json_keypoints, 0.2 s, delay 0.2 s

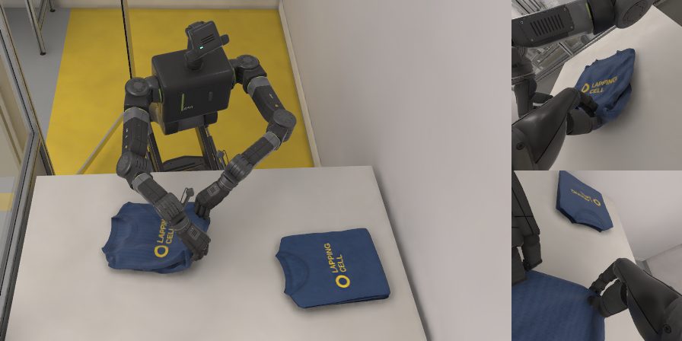R 715 -220 887, -4 -4 -100, 76 65 -5, 3, tips 15 29 124, 22 47 125, 7 47 125, -13 47 122, -28 49 109. L 568 -137 887, 1 -6 -100, -11 99 -6, 1, tips 14 -47 124, 21 -64 125, 4 -63 125, -13 -57 122, -28 -59 109. Base. Camera 1646 -548 2465, -57 31 -76, 40 91 8
{"right": {"points": [720.1, -215.7, 1007.2, 706.6, -227.5, 888.0, 723.9, -212.7, 886.8], "thumb": [15.1, 29.3, 124.0], "index": [21.7, 46.9, 124.5], "middle": [6.6, 47.5, 125.0], "ring": [-12.6, 47.4, 122.1], "little": [-27.8, 48.7, 109.5]}, "left": {"points": [566.9, -129.3, 1007.0, 566.4, -126.4, 886.6, 568.7, -147.5, 888.0], "thumb": [13.8, -47.3, 123.9], "index": [21.1, -64.0, 125.4], "middle": [3.6, -63.2, 125.3], "ring": [-12.8, -57.1, 121.5], "little": [-27.6, -59.0, 109.5]}, "base": [0.0, 0.0, 0.000]}

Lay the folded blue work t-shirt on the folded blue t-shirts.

{"right": {"points": [732.7, -203.4, 1013.8, 722.2, -212.9, 894.2, 738.1, -200.8, 893.5], "thumb": [18.7, 64.6, 108.9], "index": [18.1, 29.0, 115.4], "middle": [4.9, 37.9, 119.7], "ring": [-12.5, 47.2, 121.8], "little": [-27.5, 49.4, 109.5]}, "left": {"points": [583.6, -112.9, 1014.1, 583.6, -109.6, 893.7, 585.3, -129.5, 894.9], "thumb": [19.0, -79.1, 106.9], "index": [20.2, -45.0, 118.6], "middle": [4.0, -52.0, 121.2], "ring": [-12.8, -57.8, 121.9], "little": [-27.6, -59.5, 109.5]}}
